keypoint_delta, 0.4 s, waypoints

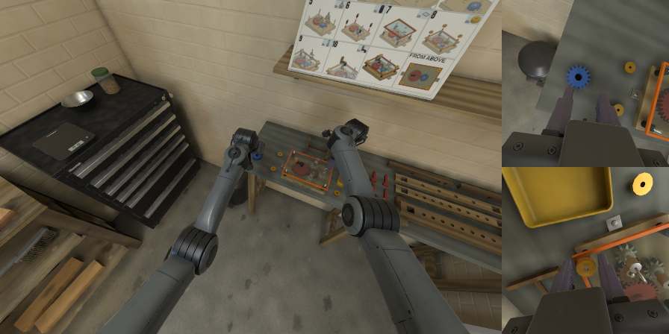R 378 641 452, 0 100 1, -59 0 -80, 36. L 26 607 497, 22 87 45, 95 -9 -29, 35. Base. Head 0 56. Camera 707, 0 83 56, 100 0 0

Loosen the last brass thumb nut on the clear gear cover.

R501500501522500453476499544 L500500500 B500500500
